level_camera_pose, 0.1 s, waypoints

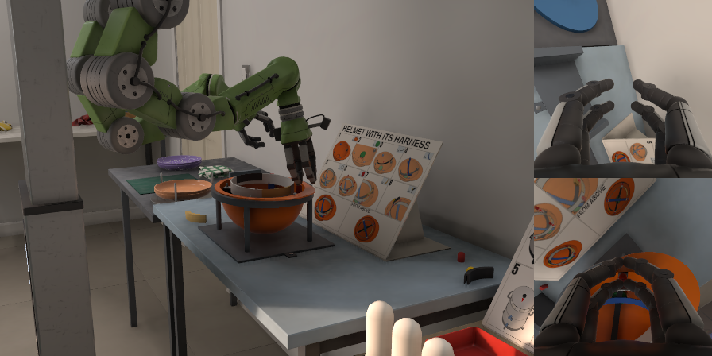R 90 304 1363, 21 98 -5, -28 0 -96, 0, tips 18 -6 148, 18 8 148, -18 8 147, -18 -7 147. L -13 259 1770, 59 64 49, 73 -69 2, 26, tips 19 21 147, 18 -21 147, -18 -21 146, -18 21 147. Base. Camera 1293, 0 22 98, 100 2 0
R523576591521598495472500404000t500500500i500500500m500500500r500500500 L497565692559564549573431502026t500500500i500500500m500500500r500500500 B500500500

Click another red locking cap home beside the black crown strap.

R522577591520598495472501404000t500505498i500493497m500495498r500505498 Lt500501500 B501499500
